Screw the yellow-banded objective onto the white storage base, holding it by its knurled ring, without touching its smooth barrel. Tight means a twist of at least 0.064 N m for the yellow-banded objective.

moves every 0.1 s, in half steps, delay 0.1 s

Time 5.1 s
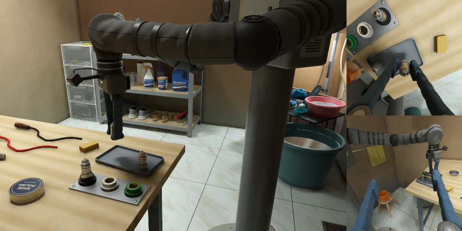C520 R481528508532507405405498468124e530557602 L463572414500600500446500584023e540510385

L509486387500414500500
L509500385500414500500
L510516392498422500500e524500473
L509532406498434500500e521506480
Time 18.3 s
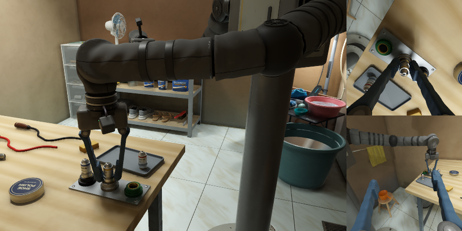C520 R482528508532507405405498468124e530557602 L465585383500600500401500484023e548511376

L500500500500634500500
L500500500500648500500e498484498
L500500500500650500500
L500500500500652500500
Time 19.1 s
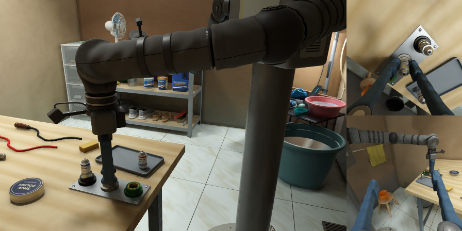C520 R482528508532507405405498468124e530557602 L465585383500600500484500599023e547505375

L500500500500650500500
L500500500500652500500
L500500500500652500500
L500500500500652500500
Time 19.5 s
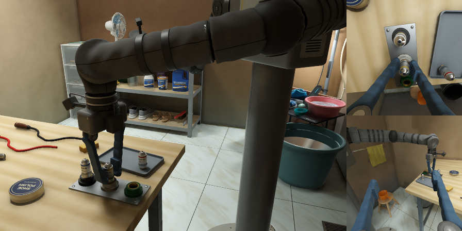C520 R482528508532507405405498468124e530557602 L465585383500600500567500574023e546501375

L500500500500650500500
L500500500500650500500
L500500500500652500500e498492502
L500500500500644500500
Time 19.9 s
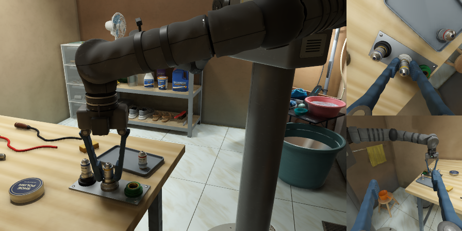C520 R482528508532507405405498468124e530557602 L465585383500600500600500494023e546498375

L500500500500602500500
hold
L500500500500516500500
hold
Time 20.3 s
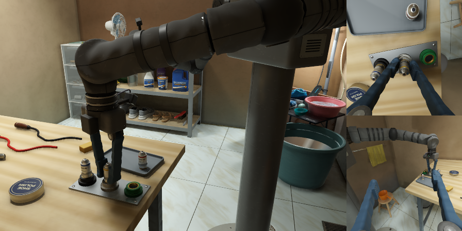C520 R482528508532507405405498468124e530557602 L465585383500600500575500434023e545497376

hold
L500500500500500500510
hold
hold
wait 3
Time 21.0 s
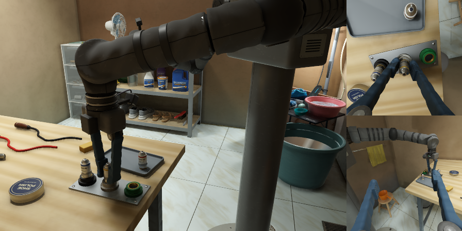C520 R482528508532507405405498468124e530557602 L465585383500600500574500433023e545497376

L500500500500492500500
L500500500500450500500
L500500500500402500500
L500502500500366500500
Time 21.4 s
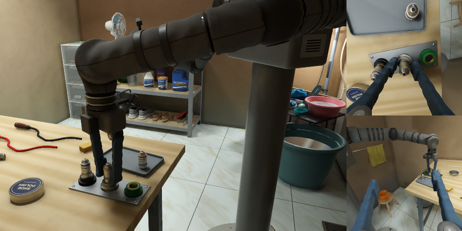C520 R482528508532507405405498468124e530557602 L465585383500600500579500438033e545498376

L500502500500354500500
L500500500500350500500
L500500500500348500500
L500500500500348500500
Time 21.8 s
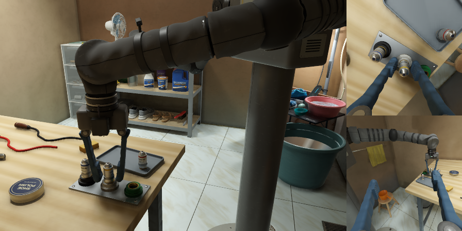C520 R481528508532507405405498468124e530557602 L465585383500600500599500516033e546499375

L500500500498348500500e506522499
L500500498498350500500
L500500500500350500500
L500500500500350502500
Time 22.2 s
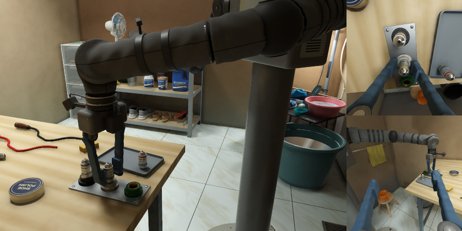C520 R482528508532507405405498468124e530557602 L465585383500600500549500587033e546503375

L500500500500348502500
L500500500500348500500
L500502500500348500500
L500500500500348500500
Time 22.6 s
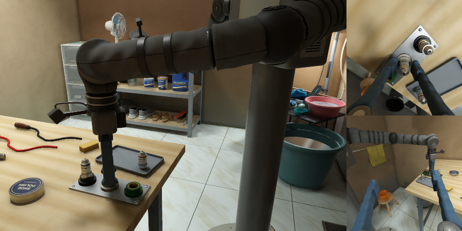C520 R482528508532507405405498468124e530557602 L465585383500600500462500593033e547506375

L500500500500350500500
L500500500500350500500
L500500500500350500500e503528507
L500500500500348500500
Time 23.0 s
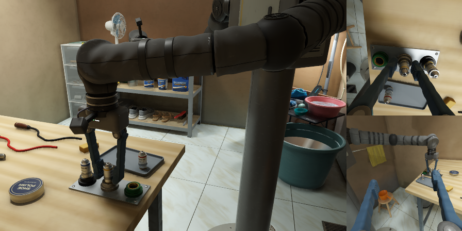C520 R482528508532507405405498468124e530557602 L465585383500600500404500529033e548509376

L500500500500356500487
L500500500500398500500
hold
hold
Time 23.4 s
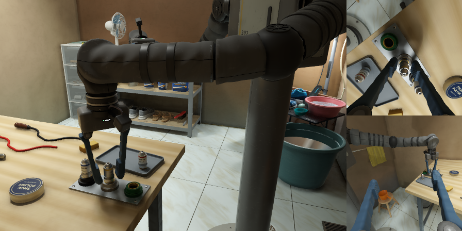C520 R482528508532507405405498468124e530557602 L465585383500600500414500448033e549513377

hold
hold
L500500500500508500500
L500500500500550500496
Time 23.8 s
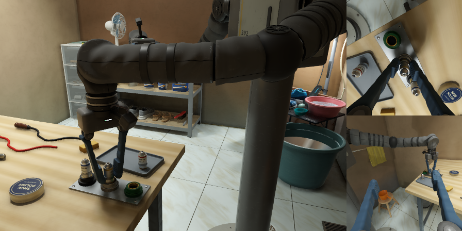C520 R481528508532507405405498468124e530557602 L465585383500600500418500443023e548514377

L500500500500598500500
L500500500500634500500
L500500500498646500500
L500500500498650500500
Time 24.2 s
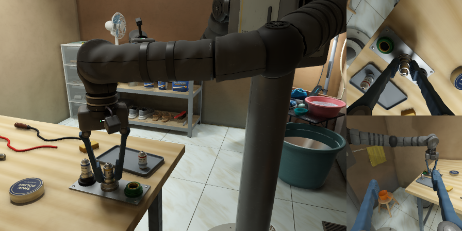C520 R482528508532507405405498468124e530557602 L465585383500600500401500484023e548511376

L500500500498650500500
L500500500500652498500
L500500500500652498500
L500500500500652498500e496486499
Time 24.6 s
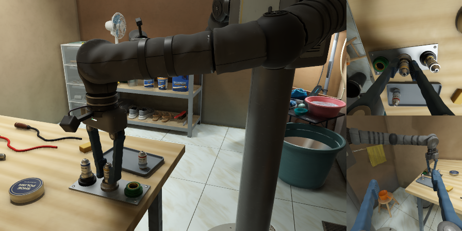C520 R482528508532507405405498468124e530557602 L465585383500600500426500567023e548507375

L500500500500650500500
L500500500500650500500
L500500500500650500500
L500500500500652500500
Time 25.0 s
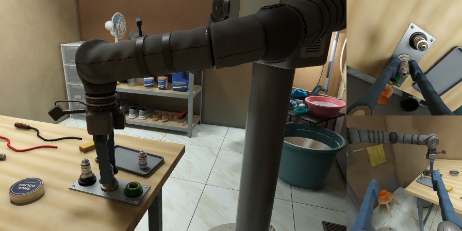C520 R482528508532507405405498468124e530557602 L465585383500600500506500600023e547504375

L500500500500652500500
L500500500500652500500
L500500500500650500500
L500500500500650500500
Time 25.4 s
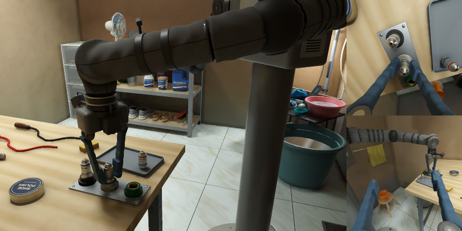C520 R482528508532507405405498468124e530557602 L465585383500600500582500557023e546501375

L500500500500650500500
L500500500500652500500
L500500500500644500500
L500500500500602500500
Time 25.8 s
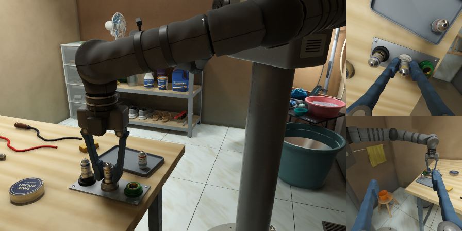C520 R482528508532507405405498468124e530557602 L465585383500600500596500472023e545498376

L500500500500554500500
hold
hold
hold
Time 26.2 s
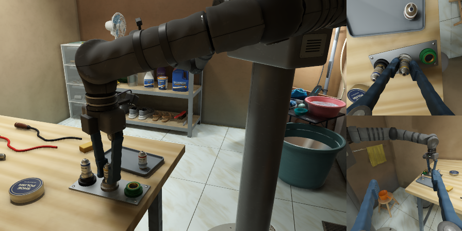C520 R482528508532507405405498468124e530557602 L465585383500600500574500433023e545497376

L500500500500500500510
hold
hold
hold
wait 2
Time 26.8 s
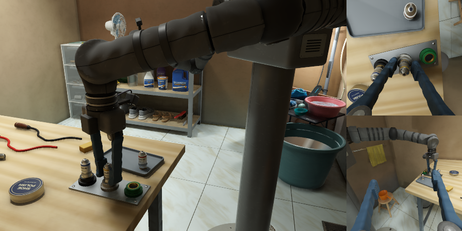C520 R482528508532507405405498468124e530557602 L465585383500600500574500432033e545497376

L500500500500490500500
L500500500500450500500
L500500500500402500500e504514499
L500500500500366500500e505518497
L500500500500352500500
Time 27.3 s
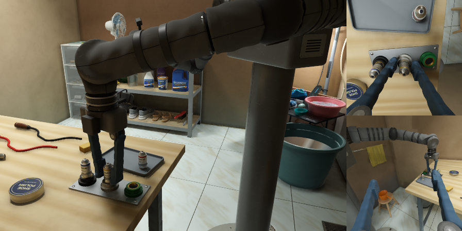C520 R482528508532507405405498468124e530557602 L465585383500600500588500452033e545497376

L500502500500350500500
L500500500500348500500
L500500500500348500500
L500500500500348500500
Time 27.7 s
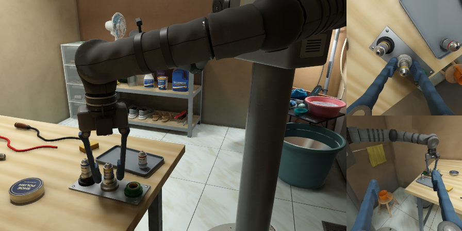C520 R481528508532507405405498468124e530557602 L465585384500600500593500537033e546500375

L500500500500350500500
L500500498498350500500
L500500498498350500500e506524499
L500502500498348500500
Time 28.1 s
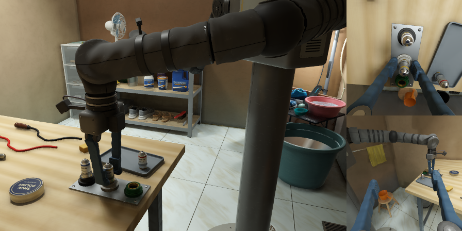C520 R482528508532507405405498468124e530557602 L465585383500600500529500596033e546503375

L500500500500348502500
L500500500500348502500
L500500500500348500500
L500502500500350500500
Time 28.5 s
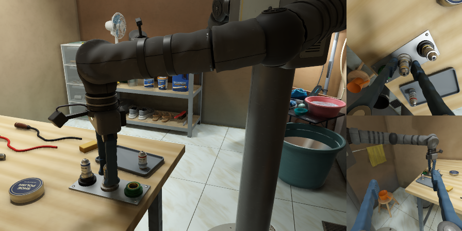C520 R481528508532507405405498468124e530557602 L465585383500600500443500582033e548507375

L500502502500350500500
L500500500500358500487
L500500500500398500500
L500500500500446500500
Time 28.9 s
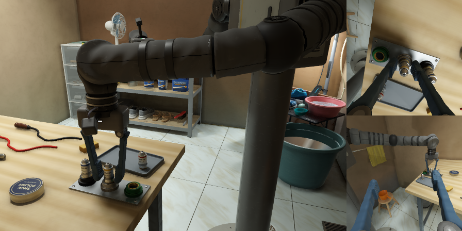C520 R482528508532507405405498468124e530557602 L465585383500600500400500507033e548510376

L500500500
hold
hold
L500500500500510500500
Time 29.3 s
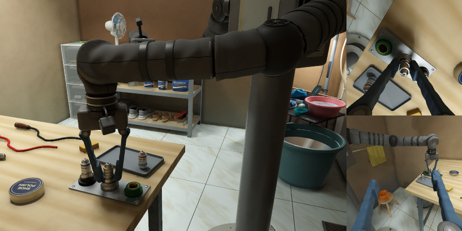C520 R482528508532507405405498468124e530557602 L465585383500600500401500484023e548511376

L500500500500550500496
L500500500500598500500
L500500500500634500500
L500500500498648500500
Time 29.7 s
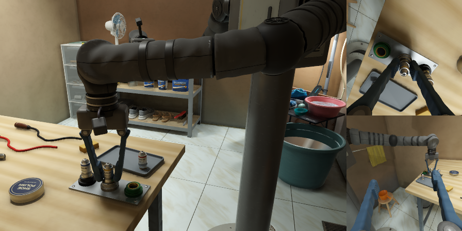C520 R482528508532507405405498468124e530557602 L465585383500600500400500508023e548510376

L500500500498650500500
L500500500498650500500e496484499
L500500500500652500500
L500500500500652500500
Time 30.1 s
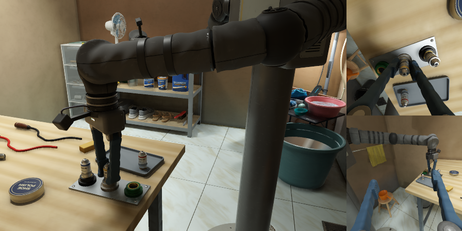C520 R482528508532507405405498468124e530557602 L465585383500600500443500582023e547506375

L500500500500652500500
L500500500498650500500
L500500500498650500500
L500500500498650500500
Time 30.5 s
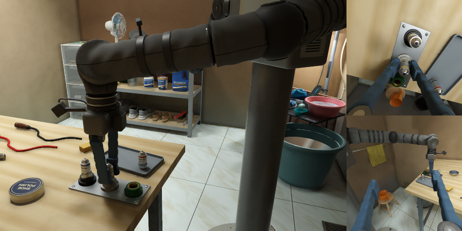C520 R482528508532507405405498468124e530557602 L465585383500600500528500596023e547503375

L500500500500652500500
L500500500500652500500
L500500500500652500500
L500500500500652500500
